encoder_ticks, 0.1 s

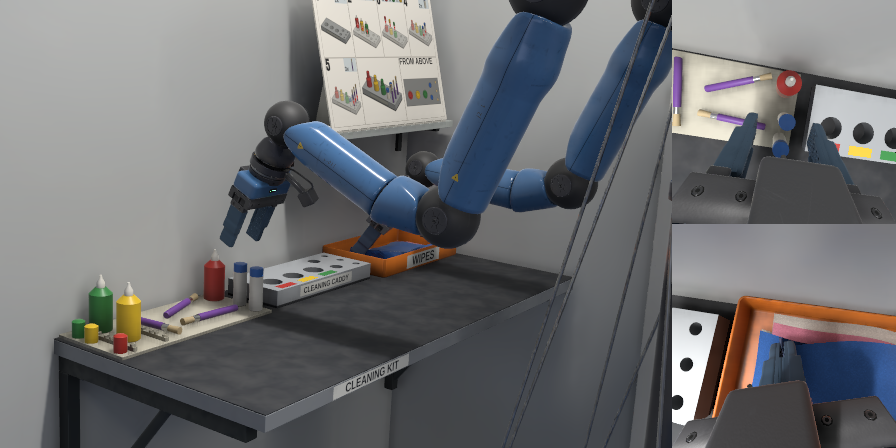R joints -3 16 78 12 -61 -22, 655 -148 33, 53 21 -82, 37 -93 0, 3. L joints 7 14 103 2 -92 -5, 596 274 137, 42 1 -91, 3 -100 0, 57. Torso joints 687. Base. Camera -567 1476 517, 61 -77 -21, -78 -63 5
2017,2233,2930,2183,1355,1803,3,2133,2212,3216,2076,996,1991,57,687,0,0,2048

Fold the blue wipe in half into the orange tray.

2019,2231,2934,2189,1356,1801,6,2133,2212,3216,2076,996,1991,57,687,0,0,2048
